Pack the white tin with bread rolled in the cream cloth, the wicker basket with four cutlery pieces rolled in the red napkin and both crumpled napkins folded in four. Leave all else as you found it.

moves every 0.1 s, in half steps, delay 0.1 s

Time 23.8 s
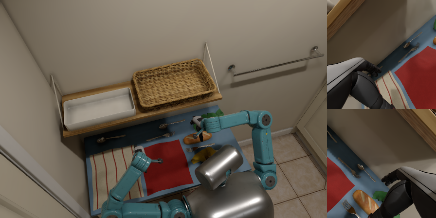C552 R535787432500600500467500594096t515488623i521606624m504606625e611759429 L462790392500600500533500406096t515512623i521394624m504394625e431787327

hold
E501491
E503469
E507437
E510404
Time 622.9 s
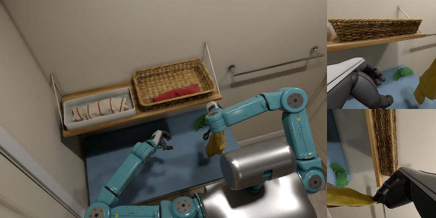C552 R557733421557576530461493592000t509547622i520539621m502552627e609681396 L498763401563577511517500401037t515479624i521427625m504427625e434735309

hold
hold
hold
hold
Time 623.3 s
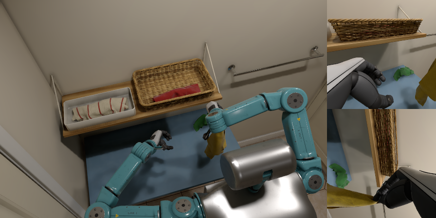C552 R557733421557576530461493592000t509547622i520539621m502552627e609681396 L498763401563577511517500401037t515479624i521427625m504427625e434735309

hold
hold
hold
hold
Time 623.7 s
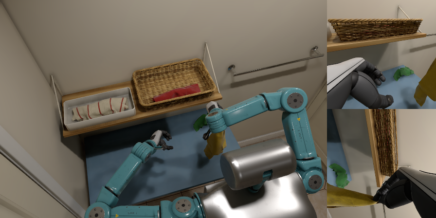C552 R557733421557576530461493592000t509547622i520539621m502552627e609681396 L498763401563577511517500401037t515479624i521427625m504427625e434735309

hold
hold
hold
hold
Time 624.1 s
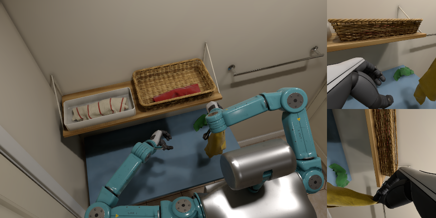C552 R557733421557576530461493592000t509547622i520539621m502552627e609681396 L498763401563577511517500401037t515479624i521427625m504427625e434735309

hold
hold
hold
hold
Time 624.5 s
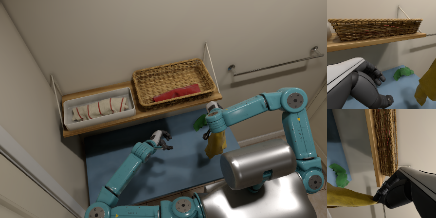C552 R557733421557576530461493592000t509547622i520539621m502552627e609681396 L498763401563577511517500401037t515479624i521427625m504427625e434735309

hold
hold
hold
hold
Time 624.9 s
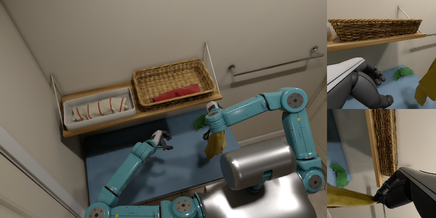C552 R557733421557576530461493592000t509547622i520539621m502552627e609681396 L498763401563577511517500401037t515479624i521427625m504427625e434735309

hold
hold
hold
hold
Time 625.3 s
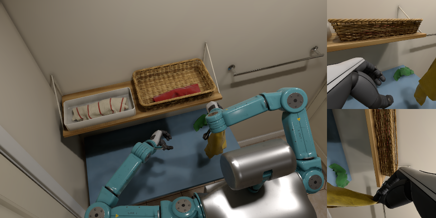C552 R557733421557576530461493592000t509547622i520539621m502552627e609681396 L498763401563577511517500401037t515479624i521427625m504427625e434735309

hold
hold
R501500498496494501500e508490494 L500506500501500498500
R501500498491488504500e519484491 L502512499501500496500
